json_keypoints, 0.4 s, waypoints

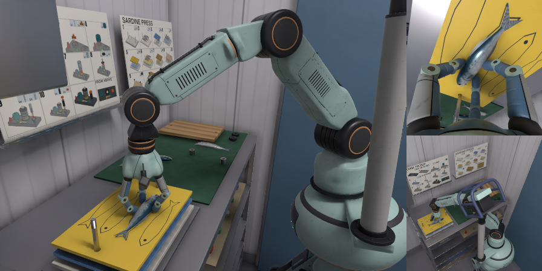R 433 361 989, 1 0 -100, 100 9 1, 36, tips 0 -30 146, 20 14 145, -19 15 145. Base. Camera 123 815 1381, 31 -88 -36, -94 -35 4
{"arm": {"points": [432.4, 360.6, 1108.5, 405.2, 358.7, 988.3, 461.4, 363.6, 988.8], "thumb": [0.0, -29.5, 146.1], "index": [20.3, 14.4, 145.1], "middle": [-18.8, 15.1, 144.7]}, "base": [0.0, 0.0, 0.000]}

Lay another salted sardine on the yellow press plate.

{"arm": {"points": [434.1, 358.5, 1131.4, 398.7, 356.1, 1011.1, 471.3, 361.9, 1011.7], "thumb": [0.0, -34.2, 147.2], "index": [30.2, 17.5, 146.8], "middle": [-29.6, 17.2, 146.5]}}
